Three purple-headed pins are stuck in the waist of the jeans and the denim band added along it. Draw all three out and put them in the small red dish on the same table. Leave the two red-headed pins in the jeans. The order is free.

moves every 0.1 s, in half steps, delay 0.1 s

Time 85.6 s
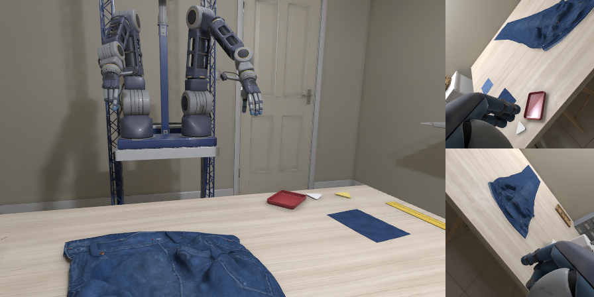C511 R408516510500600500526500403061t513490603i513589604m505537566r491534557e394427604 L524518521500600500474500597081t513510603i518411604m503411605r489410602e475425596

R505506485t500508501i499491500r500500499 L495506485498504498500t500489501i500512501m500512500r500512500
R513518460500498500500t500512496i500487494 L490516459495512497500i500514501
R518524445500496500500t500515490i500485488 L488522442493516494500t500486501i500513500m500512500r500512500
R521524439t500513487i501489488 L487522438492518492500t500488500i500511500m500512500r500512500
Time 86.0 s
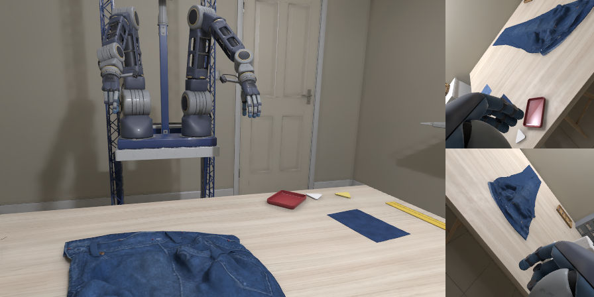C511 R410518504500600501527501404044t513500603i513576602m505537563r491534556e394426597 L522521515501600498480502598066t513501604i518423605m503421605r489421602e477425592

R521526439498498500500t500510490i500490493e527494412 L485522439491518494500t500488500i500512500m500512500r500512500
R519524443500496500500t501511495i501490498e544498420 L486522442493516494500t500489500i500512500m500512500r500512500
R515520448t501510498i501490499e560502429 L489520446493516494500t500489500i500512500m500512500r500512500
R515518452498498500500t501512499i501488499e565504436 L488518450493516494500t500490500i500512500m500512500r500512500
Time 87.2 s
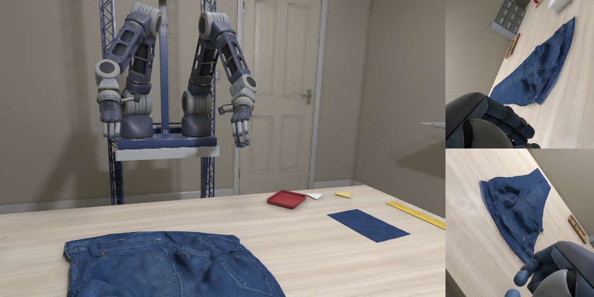C511 R426539456499600501535501406003t515527590i516548590m505537562r492534555e429438542 L513539466512596475528521594004t513469604i518454604m503453605r489452602e490440554

R531540404498494498500 L478538403486528491500i500498501
R531540402498494500500 L480538404486528489500
R531538402498496500500 L478536403488528489500
R531538404498496500500 L478536401488528491500
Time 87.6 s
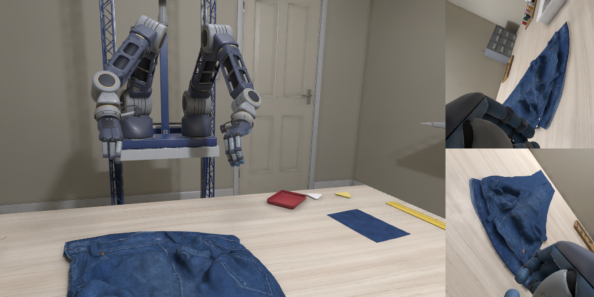C511 R433548435500600501538500408004t515527590i515551591m505537562r492534556e436453524 L508548444512592464549526583004t513469604i518452606m503452606r489452602e494454538

R531540404498496500500e516594434 L480538402488528491500
R531540402498496500500 L480538402486528491500
R533540403498496500500 L480538402486528491500
R528542408498496500500 L481540408490522492500
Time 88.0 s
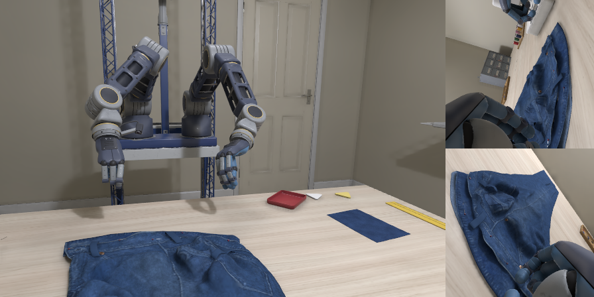C511 R440557414500600500541500409005t515527590i515552591m505537562r492534556e439473510 L504557422509588453567529568004t513469604i518452606m503452606r489452602e496473524

R526546418 L483544417493514494500
R522548435498500500500 L484546431495508497500
R516546454 L490544451
R509534475 L494530472
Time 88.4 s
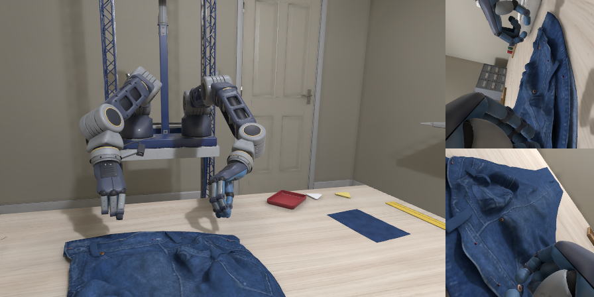C511 R445568397500600501542501409005t515527590i515552591m505537562r492534556e434498499 L500567405508586449574529560004t513469604i518452606m503452606r489452602e495500514

R502514490 L498512489
hold
hold
hold
hold
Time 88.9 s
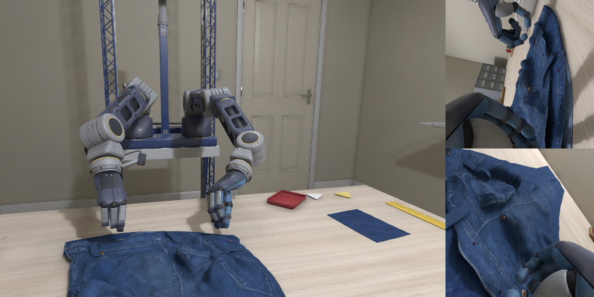C511 R446571395500600500542500409005t515527590i515552591m505537562r492534556e431506497 L500570402508585449574530560004t513469604i518452606m503452606r489452602e494510513

hold
R499496504 L499494504
hold
R501496504 L499496504
hold
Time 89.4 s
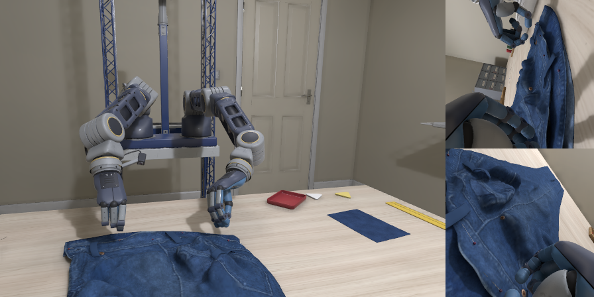C511 R446571395500600500542500409005t515527590i515552591m505537562r492534556e431505497 L500570402508585448574530560004t513469604i518452606m503452606r489452602e494509513

hold
R498510500 L500510498498496502500
R499524496 L499522494495492505500
R499530496 L499526494497492505500
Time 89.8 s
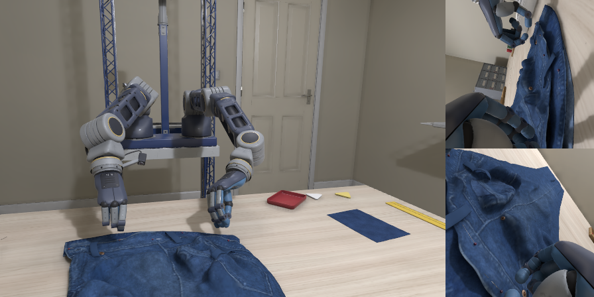C511 R446572395500600500542500409005t515527590i515552591m505537562r492534556e431506497 L500571402508585448574530561004t513469604i518452606m503452606r489452602e494510513

R498526498 L501522496
R500520500 L498520498
R500514502 L498514500
R500506502 L500506502
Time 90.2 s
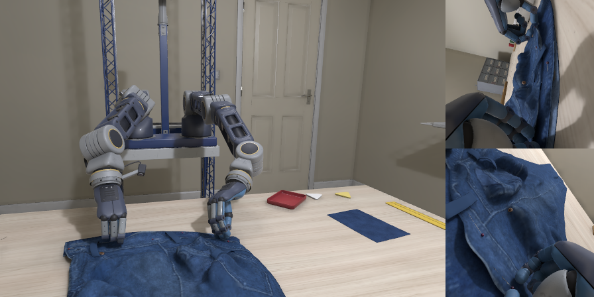C511 R446578394500600500542500409005t515527590i515552591m505537562r492534556e429513496 L500576400508585447570533563004t513469604i518452606m503452606r489452602e495517513

L499504504
hold
Lt501502501
hold
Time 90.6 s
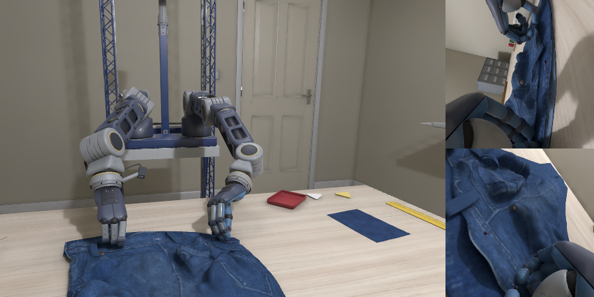C511 R446579394500600500542500409005t515527590i515552591m505537562r492534556e428514495 L500577400508584447571533563003t512468604i518452606m503452606r489452602e495518513

Rt500506500i500496500
Lt502503500
Ri501496500
Rt500503500i501495500 Li500501499
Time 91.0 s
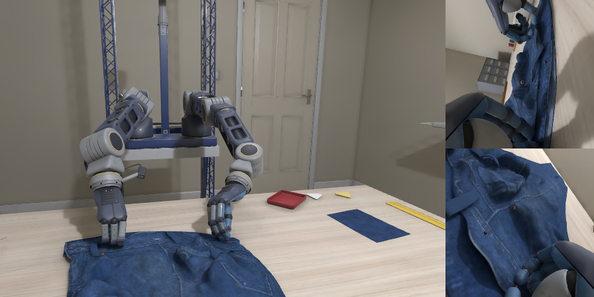C511 R446579394500600500542500409000t515531590i515549591m505537562r492534556e428514495 L500577400508584447571533563003t512468604i518452606m503452606r489452602e495518513

Rt500502500 Lt502503501
Rt500503500i500495500
Rt500503500i500495499
Rt500501499i500498499
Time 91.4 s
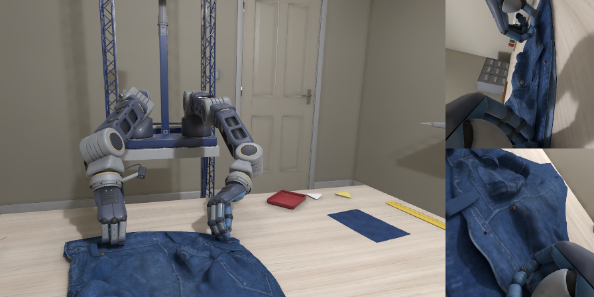C511 R446579394500600500542500409000t515533591i516545592m505537562r492534556e428514495 L500577400508584447571533563004t512469604i518453605m503452606r489452602e495518513

Rt501504497i501495497m500500498r500500498
Rt501505497m500500497
Rr500500497 Lt503503502i500500501
Rm500500497 Lt503504502
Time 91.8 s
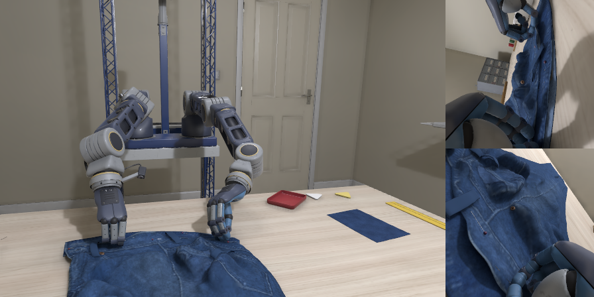C511 R446579394500600500542500409000t515534590i516544592m505537561r492534554e428514495 L500577400508584447571533563003t512469604i518453605m503452606r489452602e495518513

Rr500500498
Rm500500497r500500498
Li500499500
Rm500500497r500500498
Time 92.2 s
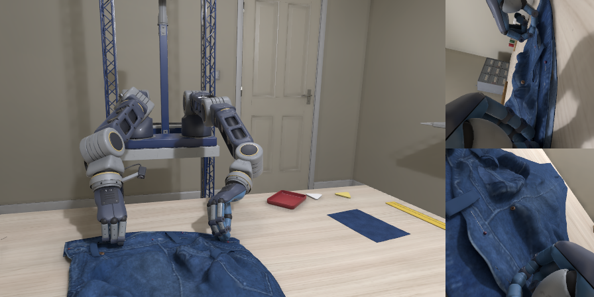C511 R446579394500600500542500409000t515534590i516544592m505537558r492534552e428514495 L500577400508584447571533563003t512468605i518453606m503452606r489452602e495518513

hold
hold
R498496502r500501498
R496496501 Lt503505501
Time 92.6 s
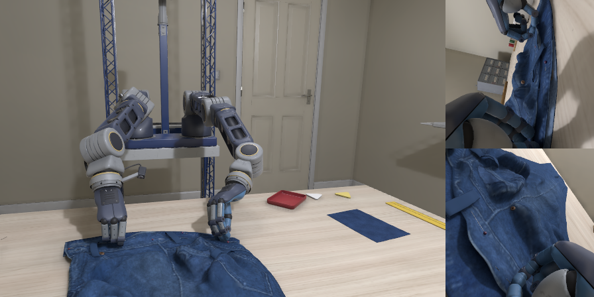C511 R446579394500600500542500409000t515534590i516544592m505537555r492534550e428514495 L500577400508584447571533563004t512469605i518452606m503452606r489452602e495518513

R492496498 Lt503505501
R488494497 Lt503505500
R485494495
R481494492
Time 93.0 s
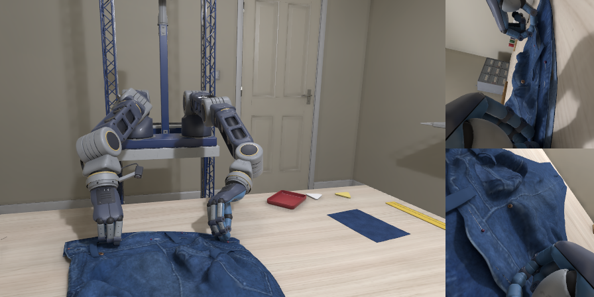C511 R444578393500600500542500409000t515534590i516544592m505537555r492535548e427515495 L500577400508584447571533563004t513469604i518452606m503452606r489452602e495518513

R479494493
R479494493
R480494496e454538494 Li500501500
R486498499e470522498
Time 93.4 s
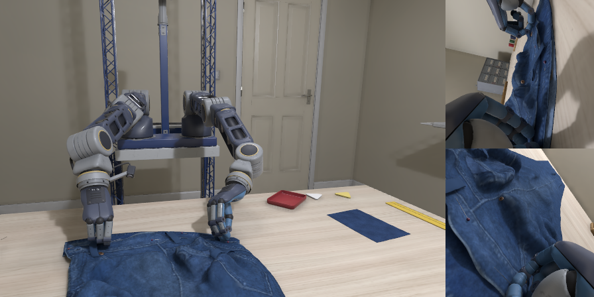C511 R440578391500600500542500409000t515534590i516544592m505537555r492535548e419520494 L500577400508584447571533563005t512469604i518452606m503452606r489452602e495518513

Re489508502 Lt503505502
hold
R501498504 Li500500499
hold
